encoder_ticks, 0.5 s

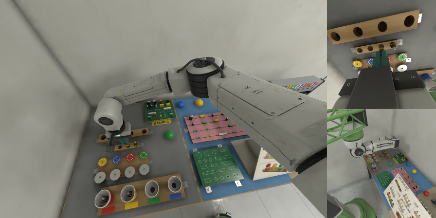R joints 23 78 -107 79 -99 71 -97, 813 172 78, 0 0 -100, -41 -91 0, 5. Torso joints 540. Base. Camera 506 152 617, 53 -35 -77, -55 -83 0
2308,2939,827,2943,925,2856,947,5,540,0,0,2048

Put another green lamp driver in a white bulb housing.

2372,3002,840,3192,918,2906,1119,6,539,0,0,2048
